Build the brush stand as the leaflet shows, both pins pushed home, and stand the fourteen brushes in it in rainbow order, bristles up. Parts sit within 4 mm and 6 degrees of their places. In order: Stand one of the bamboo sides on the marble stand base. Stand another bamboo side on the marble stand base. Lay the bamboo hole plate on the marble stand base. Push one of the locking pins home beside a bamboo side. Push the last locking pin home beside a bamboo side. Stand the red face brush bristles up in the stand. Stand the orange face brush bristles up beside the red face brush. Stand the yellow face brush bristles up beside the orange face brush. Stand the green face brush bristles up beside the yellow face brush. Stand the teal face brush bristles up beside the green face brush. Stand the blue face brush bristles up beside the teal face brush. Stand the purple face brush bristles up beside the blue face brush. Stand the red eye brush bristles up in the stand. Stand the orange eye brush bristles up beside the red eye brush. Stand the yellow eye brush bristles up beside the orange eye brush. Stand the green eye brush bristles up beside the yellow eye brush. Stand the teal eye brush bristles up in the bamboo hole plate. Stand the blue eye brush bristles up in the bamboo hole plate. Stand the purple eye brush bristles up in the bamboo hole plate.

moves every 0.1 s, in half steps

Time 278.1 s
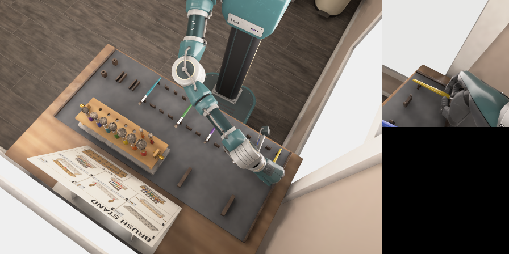C568 R588767316520596519583494445000t517534606i519555608m507544569r490541561l479540555e513713386

R486456509495500504500e465464495
R461446517487498506500e434462503
R435448526479496507500
R417458535472496510500
R407466538470494512500e393488547
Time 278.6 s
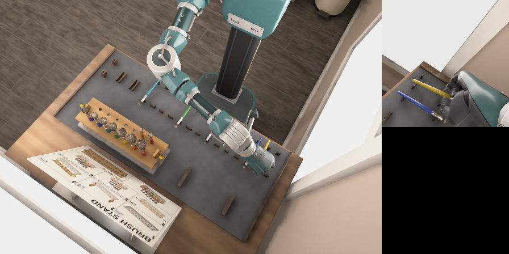C568 R573755321512599502585491449000t517534606i519555608m507544568r490541561l479540555e493704389

R405468538470494512500e400488553
R407470538468494513500e404484560
R407472538468494513500e410482566
R407470538470494512500e418482570
R407470538470494512500e424484576
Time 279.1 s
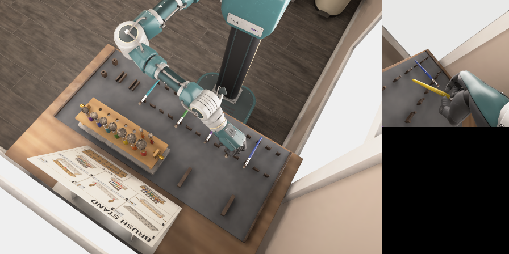C568 R547746330502596473589486457000t517534606i519555608m507544568r490541561l479540555e467700406

R409472537471494514500e429488583
R409472537470494512500e436486587
R408474535470494512500
R407472536470494512500
R409474537471494514500
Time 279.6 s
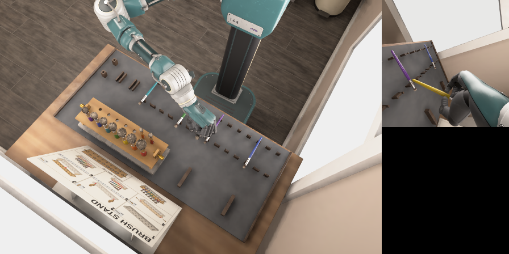C568 R523739338494586450592486465000t517534606i519555608m507544568r490541561l479540555e450696431

R409474537471494514500
R410474535470494512500
R408474535468494513500
R408474535468494513500
R410472535470494512500
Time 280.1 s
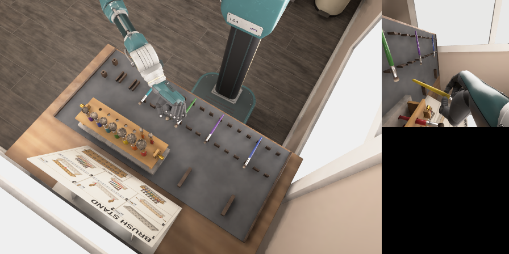C568 R497731347488567427596488473000t517534606i519555608m507544568r490541561l479540555e443694459

R410474533470494512500
R407474531468494513500
R416478520467494513500
R430486500467494513500
R447494480470494512500
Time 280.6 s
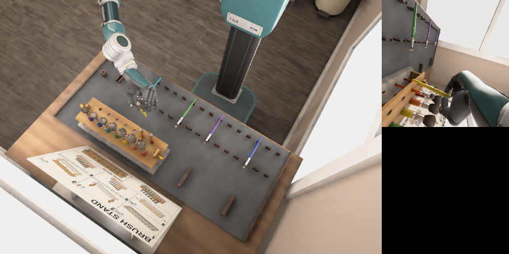C568 R471724352485539409598493481000t517534606i519555608m507544568r490541561l479540555e445698479

R466500467474494511500
R478504467479496507500
R487504473487498504500
R490500482493500504500
R494500487e504520488
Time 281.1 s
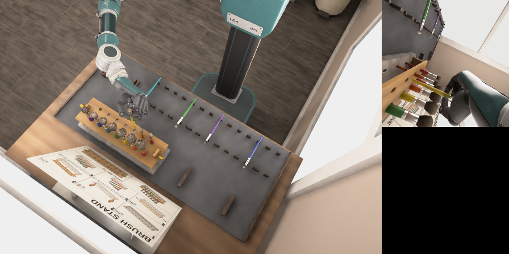C568 R465725345486526404599496484000t517534606i519555608m507544568r490541561l479540555e446707474

R497500492
hold
hold
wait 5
R506498498
hold
